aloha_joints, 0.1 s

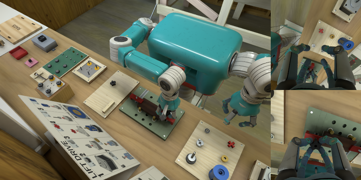R joints 119 14 -69 70 107 -97 -158, 418 97 79, -1 0 -100, -47 -88 0, 25, tips 0 -20 122, 20 0 122, 0 18 123, -19 0 123. L joints 153 90 -111 115 -51 98 121, 358 315 177, 0 0 -100, 34 94 0, 46, tips 0 29 123, 29 0 123, 0 -30 123, -29 0 123. Torso joints 232. Base. Camera 768 258 735, -44 -42 -79, -61 79 -7
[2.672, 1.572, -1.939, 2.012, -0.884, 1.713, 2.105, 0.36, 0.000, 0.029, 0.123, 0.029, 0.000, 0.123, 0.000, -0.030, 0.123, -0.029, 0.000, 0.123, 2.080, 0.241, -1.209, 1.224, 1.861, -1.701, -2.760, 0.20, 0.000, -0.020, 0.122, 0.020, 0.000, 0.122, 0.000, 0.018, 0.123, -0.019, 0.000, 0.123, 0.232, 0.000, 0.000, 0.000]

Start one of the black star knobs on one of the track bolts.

[2.672, 1.572, -1.939, 2.012, -0.884, 1.713, 2.105, 0.37, 0.000, 0.030, 0.123, 0.030, 0.000, 0.123, 0.000, -0.030, 0.123, -0.030, 0.000, 0.123, 2.071, 0.243, -1.212, 1.235, 1.855, -1.694, -2.755, 0.08, 0.000, -0.012, 0.119, 0.009, 0.001, 0.117, -0.001, 0.005, 0.117, -0.006, 0.001, 0.117, 0.232, 0.000, 0.000, 0.000]
